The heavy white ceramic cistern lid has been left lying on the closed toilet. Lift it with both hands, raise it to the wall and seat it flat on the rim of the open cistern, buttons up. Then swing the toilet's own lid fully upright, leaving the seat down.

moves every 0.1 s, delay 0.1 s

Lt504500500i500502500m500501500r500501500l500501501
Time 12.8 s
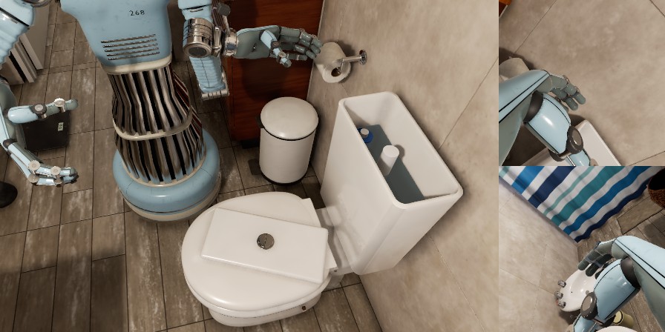C552 R422622360596518520513531406108t516523626i525655627m507655627r489656622l472656603e328653422 L533634438574512434436480426108t516477626i525345627m507345627r489344622l472344603e474687474

Lt510492503i501507502m500513503r500508502l500502502
Lt510492502i502513504r500512504
Lt510485503i503513504m501513502r500512504
Lt510486502i502513503m500513501r500512503
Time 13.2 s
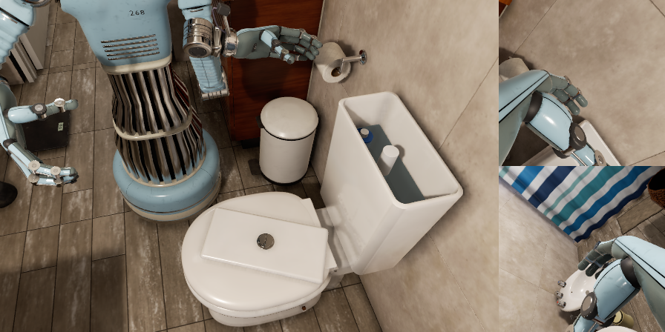C552 R422622360596518520513531406108t516523626i525655627m507655627r489656622l472656603e328653422 L533634438574512434436480425098t526470629i526354630m507357630r489353625l472346605e474687474

Lt510485501i500513502m500513501r500509501
Lt510487500i499513502m500512500r500507500
Lt509491499i498513501m500512499r500505499
Lt509493499i499510501m500509499r500504499
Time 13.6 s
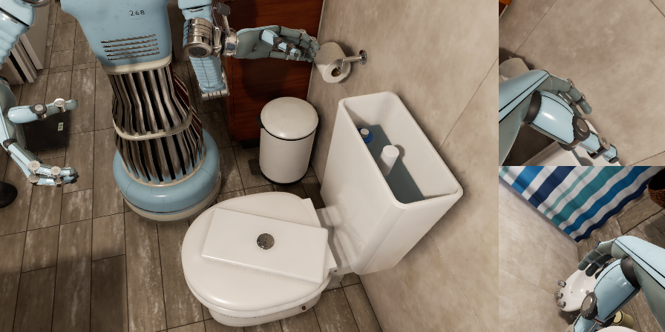C552 R422622360596518520513531406108t516523626i525655627m507655627r489656622l472656603e328653422 L533634438574512434436480425065t538453630i527371633m507372630r489365627l472346605e474687474

Lt509489498i499507499m500507498r500504499
Lt508487497i500505499m500505498r500504499
Lt508490497i500504498m500503498r500504499
Lt508492497i500504498r500504498
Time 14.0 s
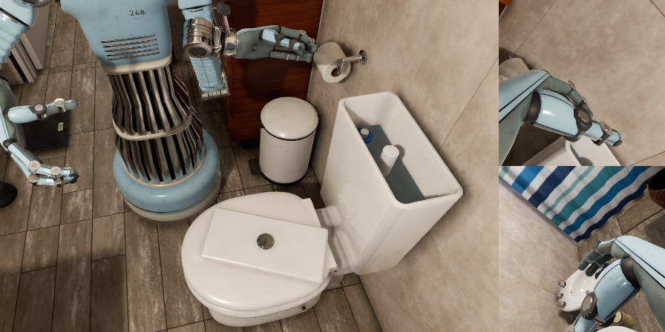C552 R422622360596518520513531406108t516523626i525655627m507655627r489656622l472656603e328653422 L533634438574512434436480425041t550439627i526381632m507382628r489371625l472346605e474687474

Rt504499500i500504499m500505500r500504499l499502498 Lt507493496i499504498r500504498
Rt509499500i501512494m499513496r498512494l496503497 Lt507489496i499504498r500503498
Rt509499500i501512494m498513495r496512494l494503498 Lt507492496i499504498r500502499
Rt509499500i501512494m498513495r495512494l494503498 Lt507496497i500504498
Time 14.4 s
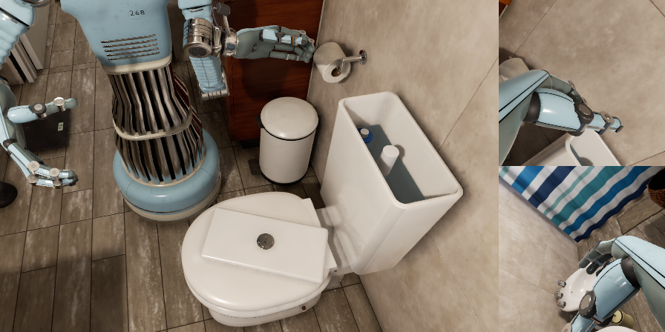C552 R422622360596518520513531406108t522522626i525663624m506664625r488664619l470656603e328653422 L533634438574512434437480425029t559430623i525386630m507382627r489375623l472346605e474687474

Rt509499500i501511493m499512494r496511493 Lt506493496i500503498
Rt509500499i501511492m500512493r498511492l497503497 Lt506494496
Rt509499499i501511492m500511494r499510493l498503497 Lt506495496
Rt508496497i501511491m500508496l499503496 Lt506498496
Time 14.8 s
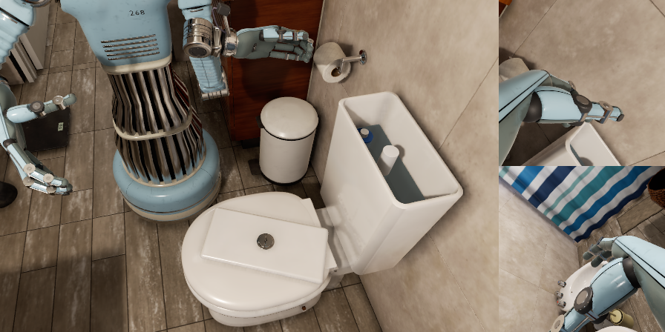C552 R422622360596518520513531406108t533521626i527677615m505679618r483678610l465659600e328653422 L533634438574512434436480425021t567423617i525390628m507382627r489375623l472346605e474687474

Rt508494497i501510491m500506498r500505497l499503496 Lt506499496
Rt508495496i501510490m500505498r500504498l499503496 Lt506500496
Rt508497497i501509490m500505498r500504498l498505494 Lt506500496
Rt508499497i501509489m500505498r500504498l498506493 Lt506500496
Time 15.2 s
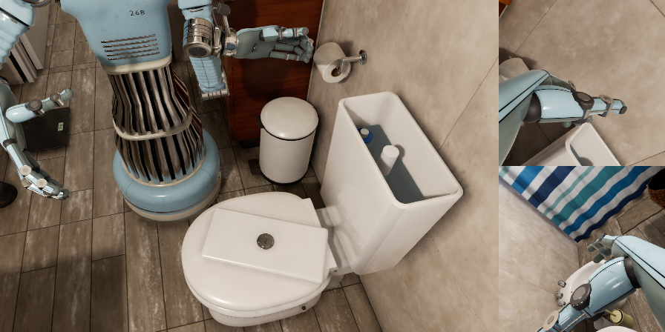C552 R422622360596518520513531406108t544515622i528691603m505688614r483685606l463663595e328653422 L533634438574512434436480425020t575422612i525390627m507382627r489375623l472346605e474687474

Rt509499498i500507492m500504499r500504498l498506493 Lt507501496
Rt508499497m500504498r499504498l498505493 Lt506501496
R505501496498501500500t508498496i500503496m500504498r499504498 L501500494501502499500t506499496
R512504489494502499500t508496496i500503496m500504498r499504497l499502496 L502500485502504497500t505497495
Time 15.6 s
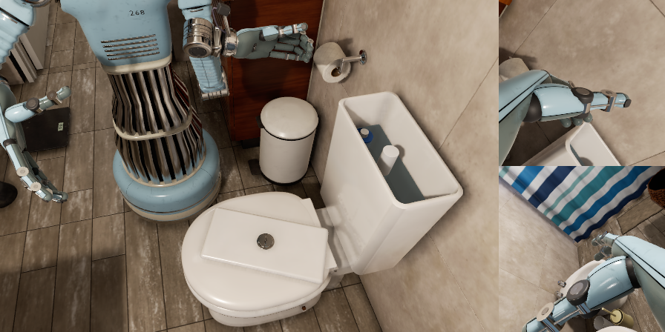C552 R423623359596519519513530406108t556515619i528699593m505694612r482691603l460671586e329653421 L533634437573512433435480426020t583423607i525390627m507382627r489375623l472346605e475687474

R523508484490502499500t508498496m500504498r500504497l498504494 L503501473504507495500t505497495
R533511483486502498500t508498496i500502498m500504498r500504496l498504493 L503502463505510494500t505498495e509499503
R539513489483499497500t508497495i501502498m500504498r500504497l498504493 L503505458505512493500t505499495e511499504
R541514499483496496500t508500496i501502497m500504498r500503497 L502507456505513494500t505499495e510499504
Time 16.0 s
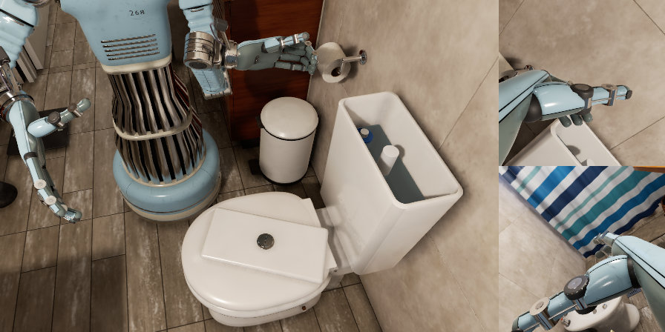C552 R434626353597519515512514402108t566518616i529702589m505699609r482696599l458674580e336658420 L534635424566511426427490433017t589419601i525390627m507382627r489375623l472346605e477687475

R539515510485493496500t508500496m500504498r500503497 L500509457506513495500t505499495e509499503
R536517520488489495500t507499495m500504497r499503496 L500511458506514495500t505499494e509499504
R533518527491487494500t507497494m500504497 L499515458505514496500t505499494e509499504
R529519532493485494500t507497494m500504496r500502498 L498517459505514497500t505499494e509499503
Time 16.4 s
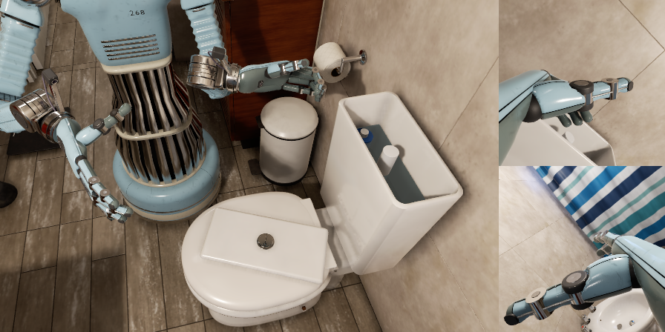C552 R451633359596516524526492404108t576520611i530704587m505704606r481700595l458676576e344666423 L534640404552513415415501448015t595418594i525390627m507382627r489375623l471347605e481686476

R523519536495484494500t507497494m500504497r500502499 L498519460505514498500t504499494e509498503
R518518539498483493500t507498494m500504497r500502499 L497521461505515499500t504498494l502499499e509498503
R513515538501484494500t507498493m500503497r500502497 L497521465505514499500t504498494e508498503
R505514530504487495500t506498493m500504496r500503495e476432466 L497521470505512500500t504498494e508498502
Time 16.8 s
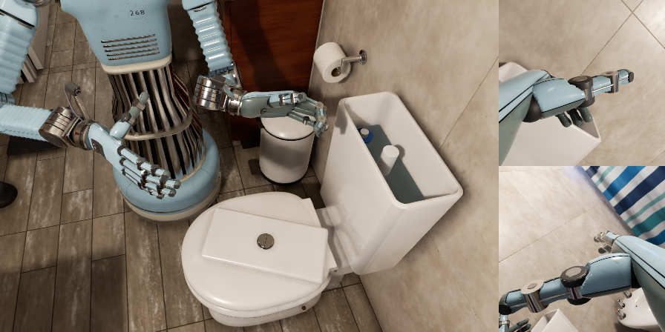C552 R461641377588509547547482414108t585522605i530704587m504710602r481702593l458676576e339662422 L532649386534519408406507467014t601416586i525390627m507382627r489375623l470347606e485686477

R499512525505489495500t506498493m500504495e487438470 L497520473504511501500t503498494e508498501
R496510527507488494500t506499493r500502498e496457480 L498523471505512501500t503498494e509498501
R496509530509487494500t506498493m500503496 L498527468505514501500t503498494e511496501
R494506528512487494500t506498492r500501499 L498530468505515502500t503498493e513495501
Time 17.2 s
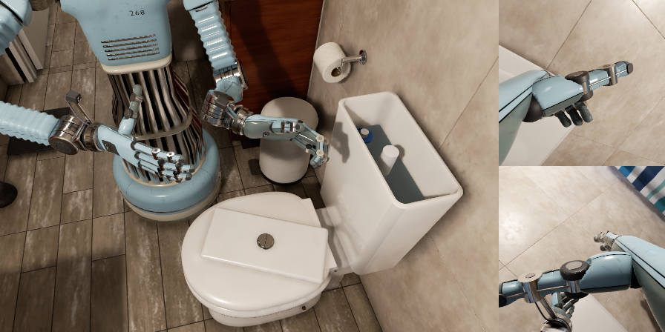C552 R460646389579497561560484422108t593519596i530704587m504714597r481706588l458676576e333640411 L531659372517526405402509485011t605414579i525390627m507382627r489375623l470348606e488685477

R492503523514488493500t506499493m500502497 L498531469506515503500t503499493
R491501517515491494500t506502494m500502497 L499531471506515503500t503499493
R491499512515493495500t506502493 L501531472505515503500t503499493
R491498507516495495500t505501493 L504530473505515504500t502498493
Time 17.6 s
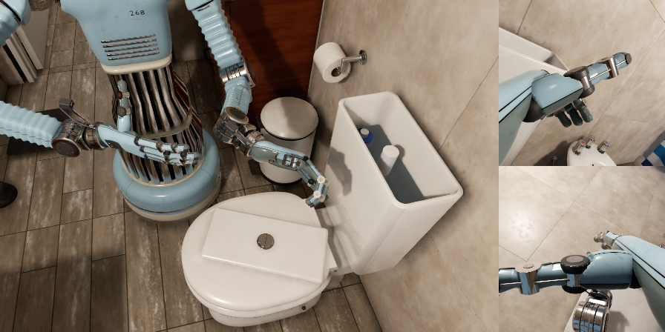C552 R456646399568476569570494429108t601522588i530704587m504717593r481706588l458676576e333635409 L529674358494533406400505508010t609412570i525390627m507382627r489375623l470348606e493682476

R492498502517497496500t505501493 L508528474506515504500t502498493l502498498e525485494
R493498499518498497500t505502493 L512523474507515504500t502498493
R495498496518500498500t505502493 L517519474508514504500t502498493
R496499493518501499500t505502493 L520512476510512502500t501498493
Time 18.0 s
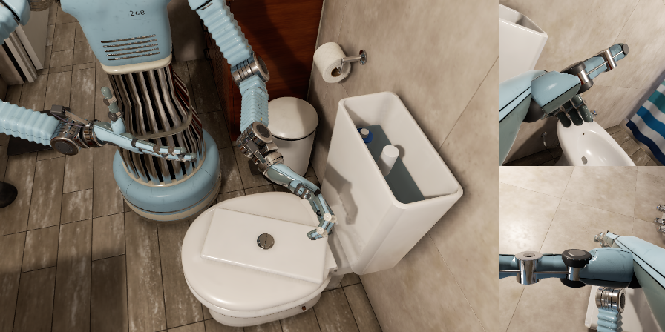C552 R453644399564455562573509432108t608523579i530704587m504717592r481706588l457676576e331635410 L532686346471540413405497530007t612410561i525390627m507382627r489375623l470348606e503676473

R498500493517502500500t504503493 L520507479513509500500
R499502493517502502500t504501492 L516506485515506498500
R500503492517502503500t503499491 L512507491516503497500
R502505494517503503500t504503492e498500502 L508507496516501497500t500499500e510475482
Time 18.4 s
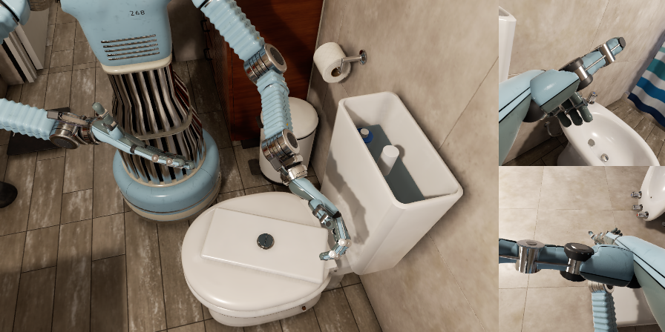C552 R452644394566441546571529435108t614527570i530704587m504717592r481706587l457676576e329635412 L539691339461556427409490540005t612408555i525390627m507382627r489375623l470348606e513663464

R504507496517503504500t504502492 L506508500516501497500e507479484
R505508498517502505500t503500491 L505509504516501497500
R506509500517502506500t503500491 L503510506517500497500t500500499
R507511504516501506500t502499491 L503509508516499496500
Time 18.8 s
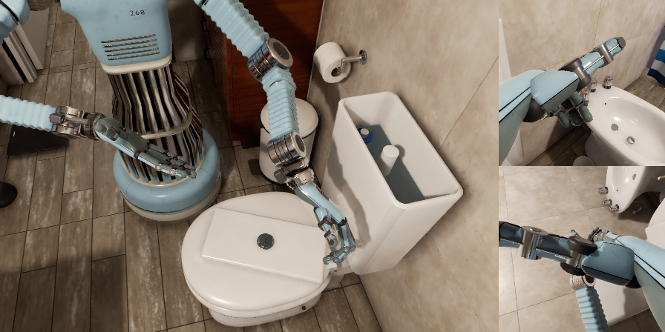C552 R454647392572436527565550443108t618529559i530704587m504717592r481706587l457676576e328636412 L542696340463573443409484538005t612407555i525390627m507382627r489375623l470348606e516655457

R508512507516500506500t502502492 L504508510516499496500
R509513510516500507500t502502492 L505508512516499496500
R510514513516500508500t502503492 L505507514515498496500
R512515517516499509500t502502492 L505506516515497496500t500500501
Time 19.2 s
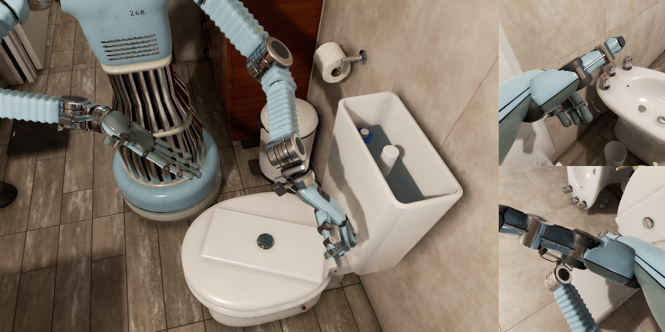C552 R459654395580440509558571460108t622532547i530704587m504717592r481706587l457676576e332630407 L544702347470588464407481531005t612408554i525390627m507382627r489375623l470348606e515650451

R513516521516499509500t502502492 L505505517516497496500
R514518525516499508500t501501494 L506503518516497496500
R516519529516499508500t500501497 L507501519515496495500
R519522531515501509500 L507499521514496495500
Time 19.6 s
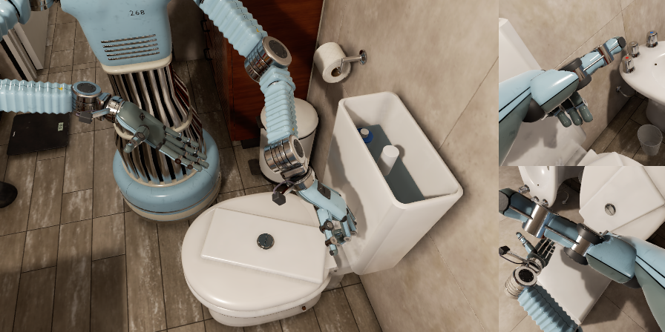C552 R465661404586449498550584478108t624535540i530704587m504717592r481706587l457676576e340624402 L547703354476595482405480522005t612408555i525390627m507382627r489375623l470348606e514647448

R522525533514503509500 L507498521514496495500
R520522527511504508500t500498499 L507497518512496495500
R514517518507505506500 L505497513509497496500
R507509509 L502498507505498498500
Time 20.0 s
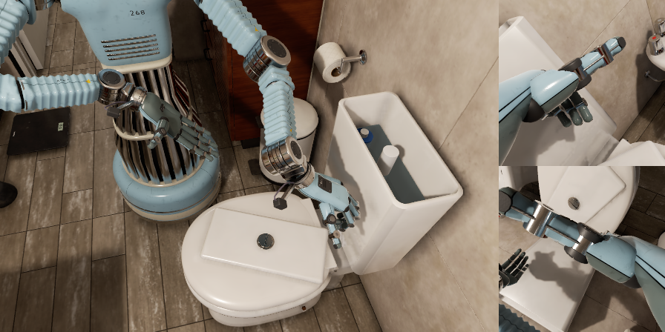C552 R473672416591461486538592492108t623533539i530704587m504717592r481706587l457676576e357625397 L550703364484599499402484513005t612408555i525390627m507382627r489375623l470348606e513645445

R502503504501501501500t500501500
hold
R500499500 L500499500
Rt500499500
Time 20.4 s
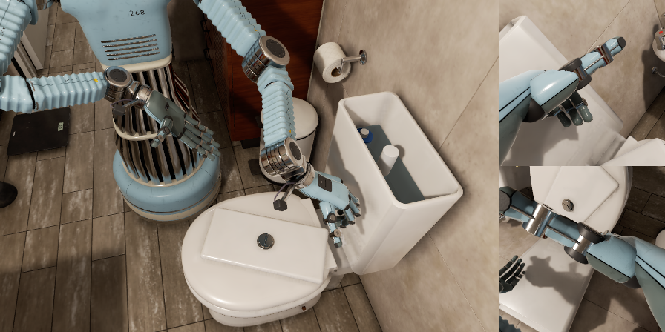C552 R474674417591463483537593493108t623533539i530704587m504717592r481706587l457676576e361627397 L550703365484599502402484511005t612407555i525390627m507382627r489375623l470348606e512644444

Rt500499500
R500499500 L500499501
Rt500501500
R500499500
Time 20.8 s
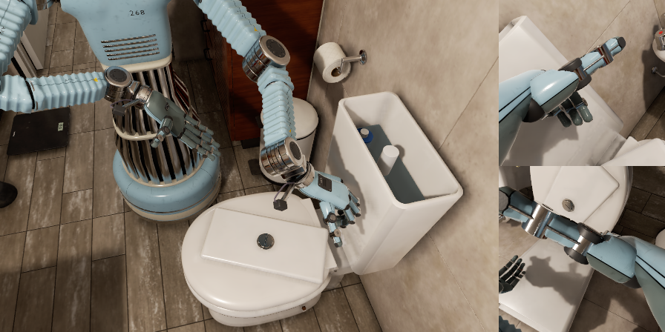C552 R475673417591463483537593493108t623533539i530704587m504717592r481706587l457676576e361627397 L551703365485599502402484511005t612407555i525390627m507382627r489375623l470348606e512644444

L500499500
Rt500499500
Rt500499500
R500501500 L500501500
R500506500501500500500t500501500e500508499 L500506500e501508500
R500512501e500517497 L499513501e501519501
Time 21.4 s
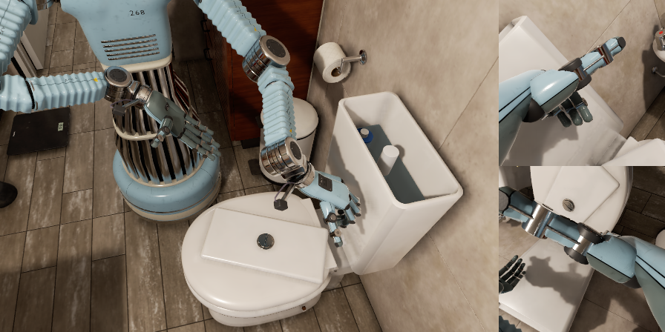C552 R475673417591463483537593493108t623533539i530704587m504717592r481706587l457676576e361626397 L551703365484599502402484511005t612407555i525390627m507382627r489375623l470348606e512644444

R500518500e500524496 L499520501e501528501
R500522500t500499500e500529496 L500524500e500531500
R500525500t500499500e499532496 L500527500501500500500e499532499
R500522500e500529495 L499523500e501530499
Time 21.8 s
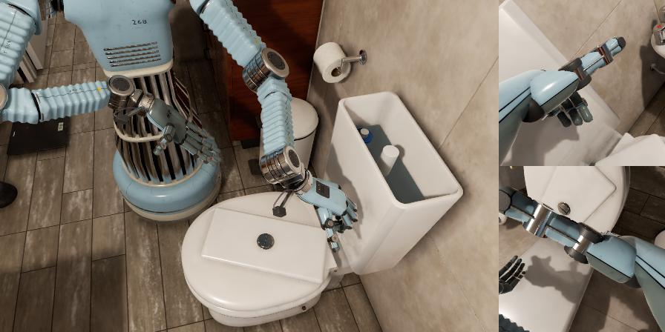C552 R475682417591463483536593494108t623534539i530704587m504717592r481706587l457676576e361636395 L551711365484599502402484511005t612407555i525390627m507382627r489375623l470348606e512655445

R500519500t500501500e501527494 L499520500e503529500
R500519501e501527494 L500519501e504529501
R500520501501500500500e501527494 L500520500e503529500
R500520500t500499500e501528494 L500520500e502529500
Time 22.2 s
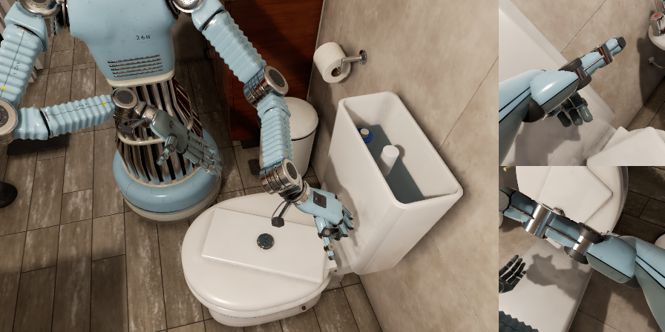C552 R475691417591463483536593494108t623534539i530704587m504717592r481706587l457676576e362649393 L550721365484599503402484511005t612407555i525390627m507382627r489375623l470348606e513668445

R499520500t500499500e501528494 L500521501e502529500
R499520500e501528494 L500521500e502529500
R500519500t500501500e502529494 L500519500e502528499
R500519500e502530495 L500519500e501529499
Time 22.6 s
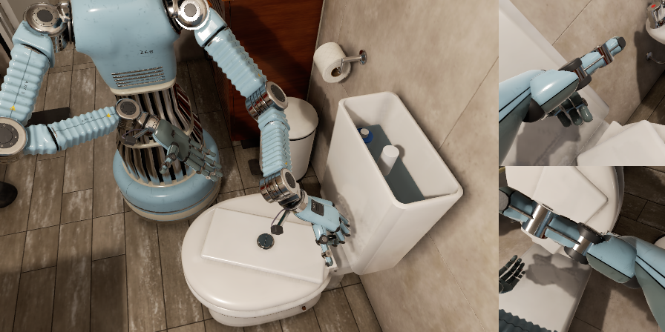C552 R475701417591463483536593494108t623533539i530704587m504717592r481706587l457676576e362662390 L551731365484599503402484511005t612407555i525390627m507382627r489375623l470348606e514681445

R500519501e502530495 L500519500e501529499
R500519500t500499500e502530494 L499518500e501529499
R500519501t500499500e502531495 L499518500e500530499
R500517501499500499500e502530495 L500516500e499531499
